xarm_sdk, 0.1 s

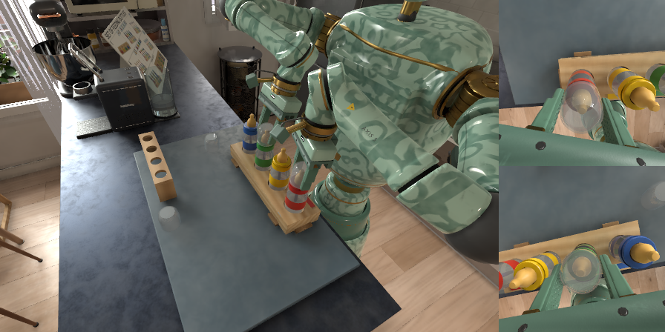R 390 -38 165, 28 0 -96, 0 -100 0, 49. L 393 128 161, 6 -1 -100, -29 -96 -1, 49. Base. Camera 693 426 572, -35 -63 -69, -89 45 3
right.set_servo_cartesian([389.7, -37.6, 164.7, 180.0, -16.0, 0.1])
right.set_gripper_position(376)
left.set_servo_cartesian([393.5, 127.6, 160.5, -179.5, -3.7, -17.1])
left.set_gripper_position(378)
base.move(0.0, 0.0, 0.0)

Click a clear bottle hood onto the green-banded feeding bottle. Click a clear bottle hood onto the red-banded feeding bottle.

right.set_servo_cartesian([389.1, -37.6, 161.0, 179.9, -19.4, 0.4])
right.set_gripper_position(354)
left.set_servo_cartesian([392.9, 127.5, 156.8, -179.5, -0.6, -17.1])
left.set_gripper_position(354)
base.move(-0.1, 0.0, 0.0)
